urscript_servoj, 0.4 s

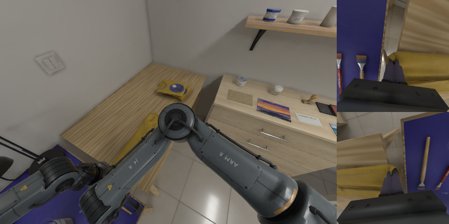R joints 96 -11 -112 97 -74 -12 164, 391 90 23, 30 -4 -95, -53 82 -20, 3. L joints 96 39 -114 108 -59 -8 10, 486 157 23, 18 -14 -97, 53 -82 21, 4. Torso joints 321. Base. Head -30 50. Camera 227 -39 670, 56 -32 -77, -50 -87 0
servoj([1.6837, -0.1987, -1.9465, 1.6957, -1.3002, -0.2135, 2.8681]) # right
rq_move(246) # right
servoj([1.6772, 0.6787, -1.9816, 1.8914, -1.0213, -0.1386, 0.1804]) # left
rq_move(244) # left
set_torso([0.321])
set_base([0.000, 0.000, 0.0000])
set_head([-0.5245, 0.8715])

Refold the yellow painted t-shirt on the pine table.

servoj([1.6853, -0.1413, -1.9532, 1.7270, -1.3071, -0.2198, 2.8770]) # right
servoj([1.6643, 0.5969, -1.9623, 1.8254, -1.0260, -0.1169, 0.1684]) # left
set_base([-0.006, 0.007, 0.0319])
